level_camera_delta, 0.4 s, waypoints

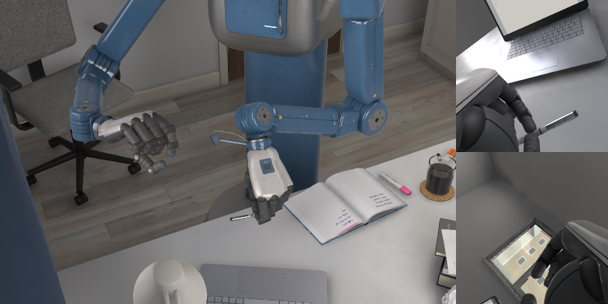R -173 935 1176, 60 46 -65, 52 -84 -12, 14, tips 24 42 155, 24 92 157, 9 62 106, -14 57 94, -30 55 85. L 43 1202 1263, -8 100 1, -35 -3 94, 0, tips 23 -55 153, 27 -77 156, 9 -64 90, -14 -61 80, -31 -60 73. Camera 1247, -2 61 79, 100 3 0

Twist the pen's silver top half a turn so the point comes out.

R648476503482471524499t500500500i500500499m500500500r500500499l501500500 L550417474498529535500t505474485i505526482m500500500r500500500l501500500
